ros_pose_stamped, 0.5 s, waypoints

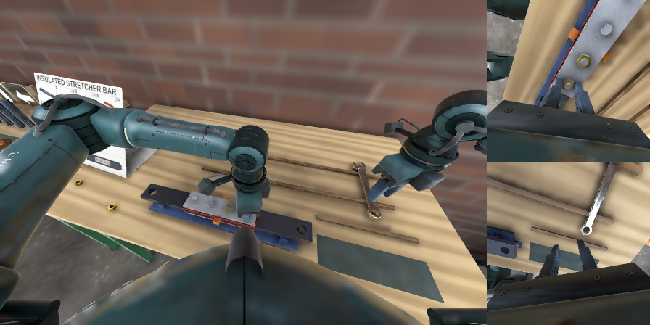R 330 -330 127, 0 0 -100, 26 -97 0, 34. L 314 -8 75, 0 0 -100, 100 4 0, 24. Base. Head 0 46. Camera 110 0 461, 70 0 -72, 0 -100 0
right_pose: {position: {x: 0.3302, y: -0.3296, z: 0.1271}, orientation: {x: -0.992, y: -0.130, z: -0.001, w: 0.000}}
right_gripper: {position: 0.0340}
left_pose: {position: {x: 0.3141, y: -0.0081, z: 0.0750}, orientation: {x: -0.692, y: -0.722, z: 0.000, w: 0.001}}
left_gripper: {position: 0.0242}
base: {forward: 0.0000, left: 0.0000, turn_left: 0.000}
head: {pan: 0.002, tilt: 0.800}

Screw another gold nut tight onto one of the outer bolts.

right_pose: {position: {x: 0.3307, y: -0.3294, z: 0.1271}, orientation: {x: -0.992, y: -0.130, z: -0.001, w: 0.000}}
left_pose: {position: {x: 0.3140, y: -0.0083, z: 0.0745}, orientation: {x: -0.452, y: -0.892, z: -0.002, w: -0.002}}
left_gripper: {position: 0.0279}
base: {forward: 0.0001, left: 0.0000, turn_left: 0.000}
